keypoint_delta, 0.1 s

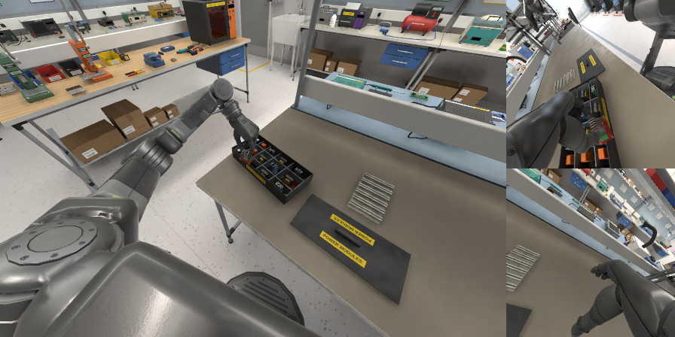R 540 250 105, 0 100 0, 79 0 62, 96, tips 15 -12 123, 21 106 124, 4 106 125, -13 107 122, -28 104 102. L -29 451 468, 2 100 -2, -81 3 58, 13, tips 15 -27 124, 15 -65 125, 7 -44 63, -10 -43 56, -22 -42 51. Base. Head 23 49. Camera 1423, -1 76 65, 100 1 0

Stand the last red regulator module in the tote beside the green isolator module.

R501501500500499500500499500 L523504507513500496487501505t501486496i502514496m500500500r499499500l500500500 B500500500
